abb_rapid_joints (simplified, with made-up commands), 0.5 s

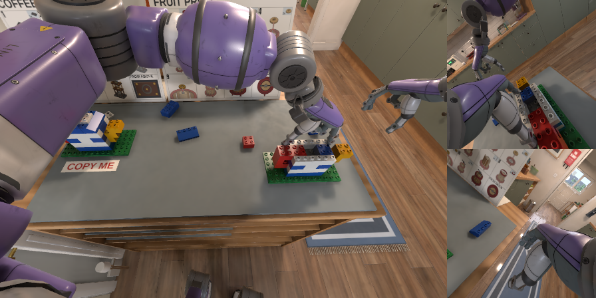R joints 119 61 -100 85 93 -45 -3, 605 -303 95, 0 0 -100, 90 44 0, 73, tips 15 3 124, 24 91 125, 6 91 125, -10 40 66. L joints 117 18 -98 98 83 -46 10, 467 -117 91, 0 0 -100, -30 95 0, 67, tips 14 10 124, 15 -101 125, 6 -44 63, -10 -43 55. Torso joints 423. Base. Head 15 55. Camera 159 19 433, 55 15 -82, 26 -96 0
T_ROB_R: MoveAbsJ [118.9,60.8,-99.7,85.0,93.1,-45.4,-2.5], v10, fine, tool0;
T_ROB_R: g_MoveTo 73.2;
T_ROB_R: Set_thumb [14.6,2.8,124.1];
T_ROB_R: Set_index [23.5,90.9,125.3];
T_ROB_R: Set_middle [6.3,91.1,125.1];
T_ROB_R: Set_ring [-9.9,40.3,66.1];
T_ROB_L: MoveAbsJ [117.3,18.3,-97.9,98.4,83.1,-45.9,10.4], v10, fine, tool0;
T_ROB_L: g_MoveTo 67.4;
T_ROB_L: Set_thumb [14.0,9.6,123.7];
T_ROB_L: Set_index [14.6,-101.2,124.9];
T_ROB_L: Set_middle [6.5,-44.4,63.2];
T_ROB_L: Set_ring [-10.1,-43.2,55.3];
Set_torso [422.7];
Set_base [0.0,0.0,0.0];
Set_head [15.3,55.0];

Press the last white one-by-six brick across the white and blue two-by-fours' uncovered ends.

T_ROB_R: MoveAbsJ [118.8,60.8,-99.7,85.0,93.1,-45.4,-2.5], v10, fine, tool0;
T_ROB_R: Set_thumb [14.6,3.4,124.0];
T_ROB_R: Set_index [23.5,90.2,125.2];
T_ROB_R: Set_middle [6.3,90.4,125.1];
T_ROB_R: Set_ring [-9.9,40.2,65.5];
T_ROB_L: MoveAbsJ [117.3,18.3,-97.9,98.3,83.2,-45.9,10.2], v10, fine, tool0;
T_ROB_L: g_MoveTo 72.5;
T_ROB_L: Set_thumb [15.0,12.3,123.2];
T_ROB_L: Set_index [15.1,-105.8,123.7];
T_ROB_L: Set_middle [6.5,-44.3,69.6];
T_ROB_L: Set_ring [-10.0,-39.9,62.2];
